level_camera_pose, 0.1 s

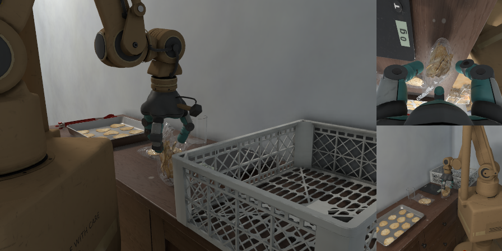R -64 198 717, -5 99 13, -95 -1 -30, 67, tips 0 -43 120, 38 22 120, -38 22 120. Camera 308, -1 23 97, 100 3 0
R484549429495599513405499470067t500500500i500500500m500500500

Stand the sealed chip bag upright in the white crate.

R484549429495599513405499470045t500511499i489494499m511494499
